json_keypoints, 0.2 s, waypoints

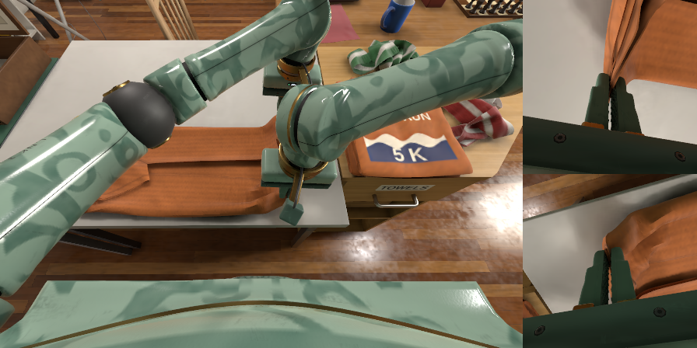R 339 -50 849, 1 6 -100, 1 100 6, 5. L 544 -52 849, 1 7 -100, 1 100 7, 5. Base. Head 0 63. Camera 178 0 1241, 45 0 -89, 0 -100 0
{"right": {"points": [337.8, -56.7, 968.4, 338.5, -62.7, 847.9, 338.8, -37.4, 849.3]}, "left": {"points": [542.5, -60.5, 968.6, 543.7, -39.3, 849.8, 543.5, -64.2, 848.0]}, "base": [0.0, 0.0, 0.000], "head": [0.002, 1.099]}

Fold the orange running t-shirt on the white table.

{"right": {"points": [337.6, -41.6, 989.0, 337.1, -49.5, 868.5, 337.5, -22.5, 869.8]}, "left": {"points": [542.9, -42.7, 989.1, 544.2, -22.3, 870.1, 544.0, -49.1, 868.5]}, "base": [0.0, -0.1, 0.000]}
